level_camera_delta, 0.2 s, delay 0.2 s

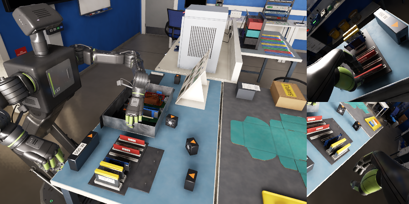R -320 555 435, 1 100 0, 100 -1 -2, 21, tips 15 28 124, 23 65 125, 6 64 125, -10 40 66, -22 39 59. L -87 636 759, 0 100 0, 23 0 97, 11, tips 15 -34 124, 23 -59 125, 6 -60 125, -10 -40 65, -21 -39 59. Base. Camera 745, 2 56 83, 100 -3 0

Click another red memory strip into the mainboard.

R496497494500503500501t500500500i500501500m500501500r500500500l500500500 L500528472499509500504t500502501i501498501m500499501r500500500l500500500 B500500500
